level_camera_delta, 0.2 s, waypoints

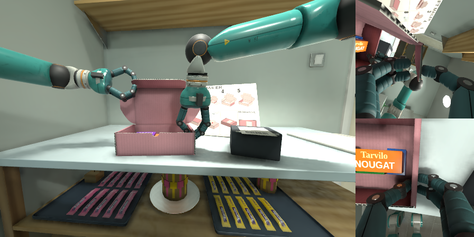R 47 88 376, -3 97 24, 99 0 14, 4, tips 0 -11 144, 12 11 145, -12 9 145. L -147 -77 443, 96 6 26, -3 -95 32, 15, tips 0 18 130, 12 -14 130, -12 -14 130. Base. Head -8 6. Camera 947, 0 11 99, 100 0 0

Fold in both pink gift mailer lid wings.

R501501500500500500496t500519490i500486494m500487494 L500500500500500500502t500500499i500499500m500498500 B500500500
